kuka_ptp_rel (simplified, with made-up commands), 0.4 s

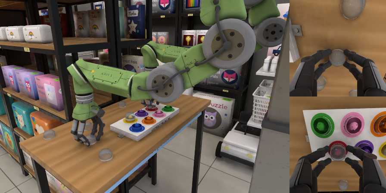R joints -19 -31 80 49 138 121 67, 431 -77 53, 0 0 -100, -1 100 0, 40, tips 19 -27 147, 18 29 147, -18 27 147, -18 -26 147. L joints 12 -20 62 55 40 -119 -61, 460 278 16, 0 0 -100, -1 100 0, 29, tips 19 22 147, 18 -23 147, -18 -24 147, -18 23 147. Torso joints 762. Base. Camera -101 649 403, 59 -74 -33, -79 -62 -2

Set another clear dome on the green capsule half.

R: PTP_REL {A1 1.62, A2 15.97, A3 -3.58, A4 -9.79, A5 -2.02, A6 3.19, A7 -3.55}
R: GRIP(46.9)
R: SET_thumb({thumb_x 0.0, thumb_y -1.0, thumb_z 0.0})
R: SET_ring({ring_x 0.0, ring_y -1.2, ring_z 0.0})
L: PTP_REL {A1 0.00, A2 -0.25, A3 1.28, A4 -0.12, A5 0.83, A6 -1.48, A7 0.83}
L: GRIP(12.9)
L: SET_thumb({thumb_x 0.0, thumb_y -1.5, thumb_z -1.2})
L: SET_index({index_x 0.0, index_y 4.3, index_z -2.6})
L: SET_middle({middle_x 0.0, middle_y 4.8, middle_z -1.7})
L: SET_ring({ring_x 0.0, ring_y -3.2, ring_z -2.0})
